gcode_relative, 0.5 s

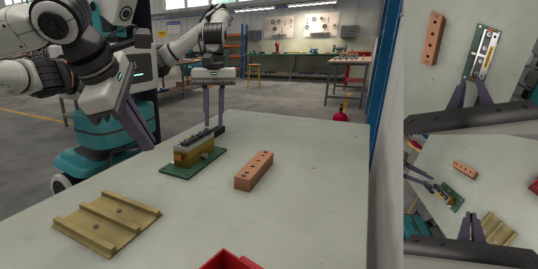R 459 -270 955, -1 51 -86, 48 -76 -45, 5. L 419 64 903, -1 -2 -100, -89 -45 1, 30. Base. Camera 819 -623 1137, -52 79 -33, 84 54 -3

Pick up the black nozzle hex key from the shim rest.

T1 G91 G1 X5.3 Y16.4 Z25.9 A7.5 B12.2 C-14.2 S0.0
T2 G91 G1 X-6.7 Y-21.5 Z39.8 A-8.2 B1.6 C12.1 S30.1
M100 (base) 0.2 0.3 0.1
